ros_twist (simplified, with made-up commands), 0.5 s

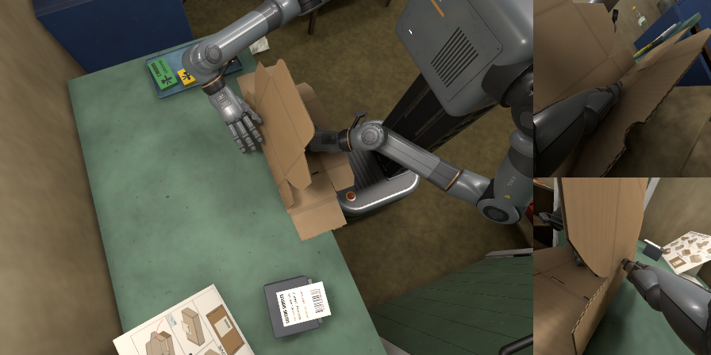R 534 -131 826, -25 14 -96, -5 99 16, 28, tips 58 103 74, 33 142 97, 6 153 101, -22 144 97. L 383 -19 753, 35 -17 -92, -83 39 -39, 28, tips 58 -103 74, 33 -143 97, 6 -153 102, -22 -143 98. Base. Camera 622 294 1657, -10 -28 -96, -93 36 -1

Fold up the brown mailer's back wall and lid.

right_twist: {linear: {x: 0.075, y: 0.008, z: -0.013}, angular: {x: 0.16, y: -0.06, z: -0.07}}
right_gripper: {position: 0.028}
right_thumb: {thumb_x: 0.000, thumb_y: 0.000, thumb_z: 0.000}
right_index: {index_x: 0.000, index_y: 0.004, index_z: -0.005}
right_middle: {middle_x: 0.000, middle_y: 0.000, middle_z: 0.000}
right_ring: {ring_x: 0.000, ring_y: 0.000, ring_z: 0.000}
left_twist: {linear: {x: 0.000, y: 0.000, z: 0.000}, angular: {x: 0.00, y: 0.00, z: 0.00}}
left_gripper: {position: 0.027}
left_thumb: {thumb_x: 0.000, thumb_y: 0.000, thumb_z: 0.000}
left_index: {index_x: 0.001, index_y: -0.002, index_z: 0.000}
left_middle: {middle_x: 0.000, middle_y: 0.000, middle_z: 0.000}
left_ring: {ring_x: 0.000, ring_y: 0.000, ring_z: 0.000}
cmd_vel: {linear: {x: 0.000, y: 0.000}, angular: {z: 0.000}}
